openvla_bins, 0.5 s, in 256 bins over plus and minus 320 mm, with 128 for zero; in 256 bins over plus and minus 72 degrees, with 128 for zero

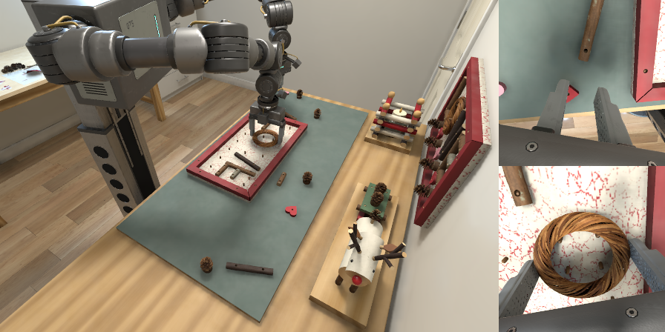R 60 -108 972, 0 74 68, 89 31 -33, 99. L 112 -318 1127, 0 74 67, -78 43 -46, 29. Base. Camera 630, 0 -74 -68

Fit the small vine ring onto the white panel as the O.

128 131 131 128 128 128 206 128 128 128 128 128 128 68 128 128 128
